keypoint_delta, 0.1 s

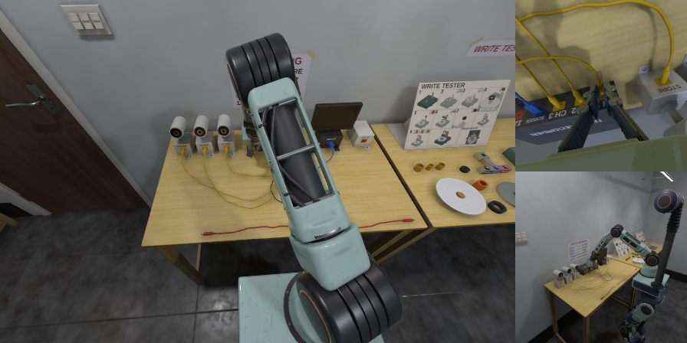R -18 682 673, -4 91 42, -100 0 -8, 11. Base. Camera 739, 0 78 62, 100 0 0

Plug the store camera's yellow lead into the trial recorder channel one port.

R499499507489500501511500503 B500500500
